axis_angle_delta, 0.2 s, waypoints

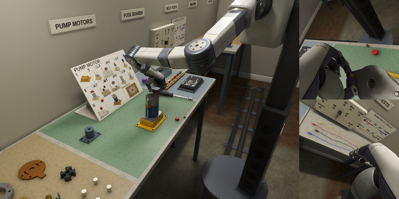R 305 -470 496, 0 0 -100, 100 0 0, 96, tips 15 -12 123, 21 106 124, 4 106 125, -13 107 122, -28 104 102. L 342 472 148, 0 0 -100, 51 86 0, 1, tips 18 -34 106, 19 -54 108, 6 -45 63, -10 -43 56, -22 -42 51. Camera -264 1165 608, 60 -64 -48, -73 -69 0

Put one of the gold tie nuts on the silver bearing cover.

right position: 0.0 0.1 0.0
left position: -0.1 0.1 -0.2; rotation: 0.01 0.01 -1.00 22.4; gripper: 0.0; thumb: 0.0 -1.3 -0.8; index: 0.2 1.5 -1.0; middle: 0.0 0.0 0.0; ring: 0.0 0.1 0.0; little: 0.0 0.0 0.0
